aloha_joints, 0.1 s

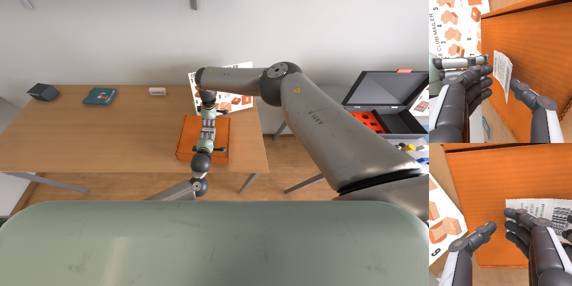R joints 87 -8 -121 50 -62 13 -22, 620 30 974, 6 0 -100, -99 9 -6, 12, tips 0 -16 145, 23 14 147, 0 14 147, -23 15 146. L joints 6 18 -64 110 60 -49 0, 511 37 983, 82 -7 -56, -56 5 -83, 26, tips 0 23 145, 23 -21 146, 0 -21 147, -23 -21 146. Torso joints 913. Base. Head 0 60. Camera 122 1 1622, 49 0 -87, 0 -100 0
[0.104, 0.309, -1.118, 1.927, 1.054, -0.850, 0.003, 0.21, 0.000, 0.023, 0.145, 0.023, -0.021, 0.146, 0.000, -0.021, 0.147, -0.023, -0.021, 0.146, 1.512, -0.147, -2.104, 0.865, -1.089, 0.228, -0.383, 0.10, 0.000, -0.016, 0.145, 0.023, 0.014, 0.147, 0.000, 0.014, 0.147, -0.023, 0.015, 0.146, 0.913, 0.000, 0.000, 0.000, 0.001, 1.051]

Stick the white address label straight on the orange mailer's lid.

[0.114, 0.307, -1.105, 1.914, 1.026, -0.857, 0.023, 0.21, 0.000, 0.023, 0.145, 0.023, -0.021, 0.146, 0.000, -0.021, 0.147, -0.023, -0.021, 0.146, 1.514, -0.144, -2.101, 0.872, -1.090, 0.226, -0.380, 0.10, 0.000, -0.016, 0.145, 0.023, 0.014, 0.147, 0.000, 0.014, 0.147, -0.023, 0.015, 0.146, 0.913, 0.000, 0.000, 0.000, 0.001, 1.051]
